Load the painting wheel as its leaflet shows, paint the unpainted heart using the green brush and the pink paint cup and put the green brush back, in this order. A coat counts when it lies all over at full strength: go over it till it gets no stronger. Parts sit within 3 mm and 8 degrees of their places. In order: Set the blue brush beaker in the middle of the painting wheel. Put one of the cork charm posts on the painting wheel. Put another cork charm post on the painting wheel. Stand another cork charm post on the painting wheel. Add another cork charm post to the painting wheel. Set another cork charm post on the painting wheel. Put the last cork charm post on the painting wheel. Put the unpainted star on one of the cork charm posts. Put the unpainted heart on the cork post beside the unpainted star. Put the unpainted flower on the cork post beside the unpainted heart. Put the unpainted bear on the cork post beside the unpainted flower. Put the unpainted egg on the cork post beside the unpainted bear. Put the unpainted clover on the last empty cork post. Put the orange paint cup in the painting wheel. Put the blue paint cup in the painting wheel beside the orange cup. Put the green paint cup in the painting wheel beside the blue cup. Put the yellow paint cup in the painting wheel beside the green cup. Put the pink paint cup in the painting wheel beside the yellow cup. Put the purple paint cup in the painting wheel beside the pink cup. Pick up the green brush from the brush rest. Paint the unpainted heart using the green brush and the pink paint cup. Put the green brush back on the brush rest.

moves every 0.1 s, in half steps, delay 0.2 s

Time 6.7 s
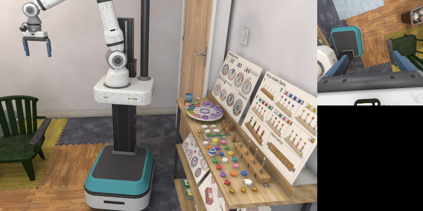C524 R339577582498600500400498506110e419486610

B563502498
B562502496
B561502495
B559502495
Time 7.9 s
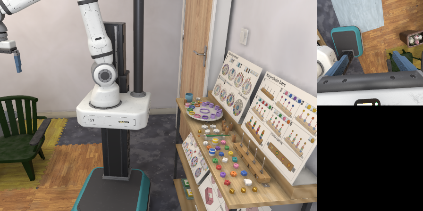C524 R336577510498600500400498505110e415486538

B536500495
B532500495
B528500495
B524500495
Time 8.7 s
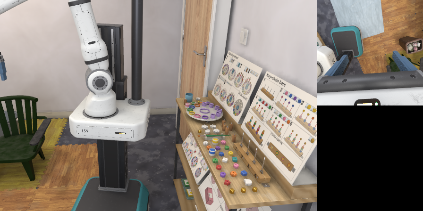C524 R334577485498600500400498505110e412487510

hold
B500500498
B499500504
B500500513
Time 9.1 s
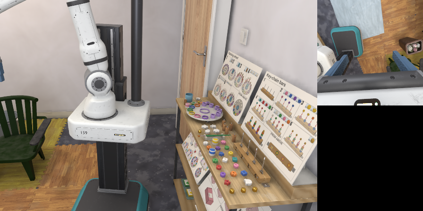C524 R334577482498600500400498505110e412487507

B500500526
R500502492 B500500541
R501502487 B500500555
B500500564
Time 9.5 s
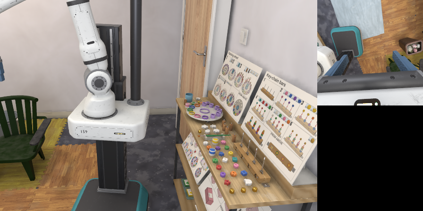C524 R334577482499600500400499503110e412487507

R502502487 B501499572
B501498580
B501498588
R499502496 B500498596
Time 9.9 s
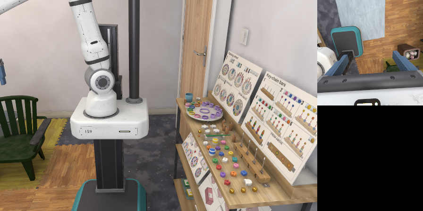C524 R342577469498600500400498491110e416487505

B500497603
B499497609
B499497614
B498497620
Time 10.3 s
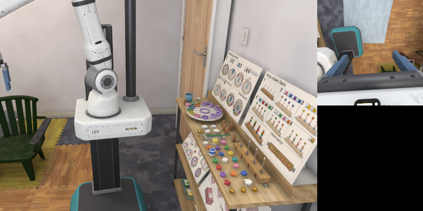C524 R355577453498600500404498472110e420487502

B498497623
R500500500500498500500 B499495621
B502494618
B504499611
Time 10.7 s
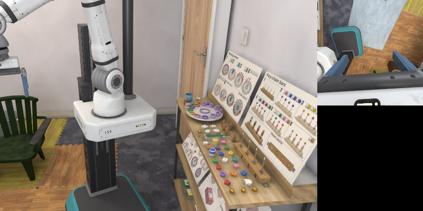C524 R380577435497600500414497448110e427487501

B501496610
B498492609
B500498602
B501499602
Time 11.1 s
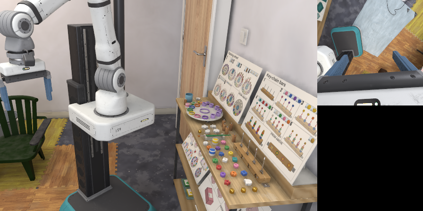C524 R402577425498600499432498427110e433487500

B499494597
B501498594
B502498598
B498495597
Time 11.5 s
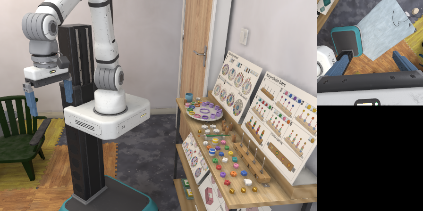C524 R423577420500600499448499414110e439487501

B495495594
R465500507 B494495586
B496503558
R481502496501502498500 B500508543
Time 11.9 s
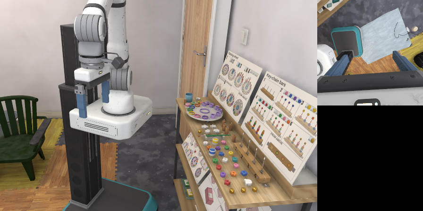C524 R455577421498600498470498404110e445486505

R520502503 B502508547
B503508544
B504504527
R491504491 B503503522
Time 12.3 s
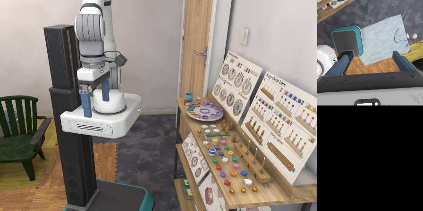C524 R458577424500600499479499402110e446486508

hold
R458502486
hold
hold
